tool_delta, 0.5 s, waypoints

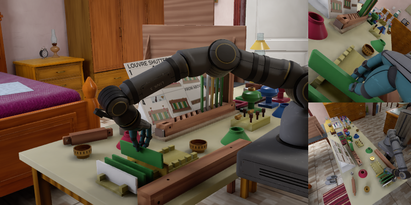R -52 387 974, -5 98 19, 70 -10 71, 2, tips 13 32 104, 20 47 106, 6 47 105. Base. Camera 479, -1 25 97, 100 3 0

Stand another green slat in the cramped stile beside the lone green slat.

R469637425463484446498t501511496i499494498m499495498 B500500500
